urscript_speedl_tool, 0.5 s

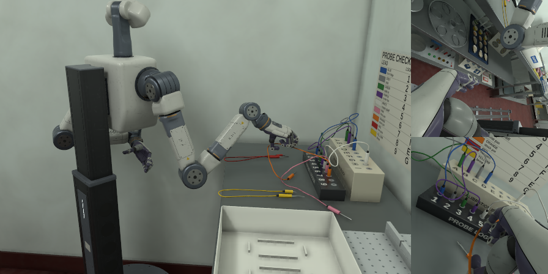R 320 485 1327, 25 96 10, 96 -23 -15, 24, tips 17 19 106, 16 74 108, 7 43 74, -10 41 66, -21 39 59. L -299 576 1449, -24 4 -97, -87 -46 20, 96, tips 15 12 123, 21 -106 124, 4 -106 125, -13 -107 122, -28 -104 102. Base. Camera 591, 0 31 95, 100 -1 0

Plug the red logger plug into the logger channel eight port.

speedl(in_tool([0.170, -0.039, 0.019, 0.10, -0.56, -0.96]), a=5) # right
rq_move(188) # right
set_thumb([0.000, 0.000, 0.000]) # right
set_index([0.000, 0.000, 0.000]) # right
set_middle([0.000, 0.000, 0.000]) # right
set_ring([0.000, 0.000, 0.000]) # right
set_little([0.000, 0.000, 0.000]) # right
speedl(in_tool([0.000, 0.000, 0.000, 0.00, 0.00, 0.00]), a=5) # left
rq_move(0) # left
set_thumb([0.000, 0.000, 0.000]) # left
set_index([0.000, 0.000, 0.000]) # left
set_middle([0.000, 0.000, 0.000]) # left
set_ring([0.000, 0.000, 0.000]) # left
set_little([0.000, 0.000, 0.000]) # left
set_base([0.000, 0.000, 0.000])
